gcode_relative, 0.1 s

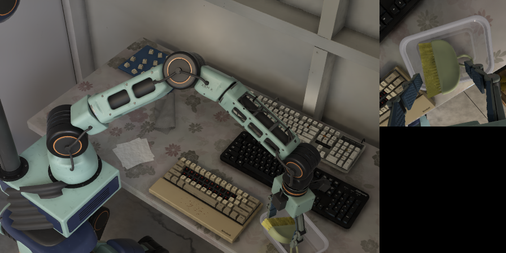R 249 -552 73, 2 5 -100, -40 -91 -5, 94. Base. Camera -599 -873 1332, 56 42 -71, 60 -80 0

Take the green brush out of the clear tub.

G91 G1 X0.0 Y0.0 Z0.0 A0.0 B0.0 C0.0 S72.1
